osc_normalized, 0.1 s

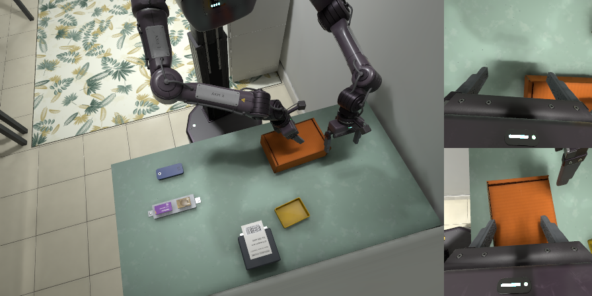R 520 102 119, 20 53 -83, 98 -18 12, 82. L 642 229 109, 34 -5 -94, -15 -99 0, 110. Base. Camera 889 -330 1070, -41 14 -90, 43 90 -6

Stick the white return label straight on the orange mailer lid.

[0.098, -0.090, 0.006, 0.077, 0.017, -0.080, -0.39, 0.000, 0.000, 0.000, 0.000, 0.000, 0.000, -0.99, 0.000, 0.000, 0.000]
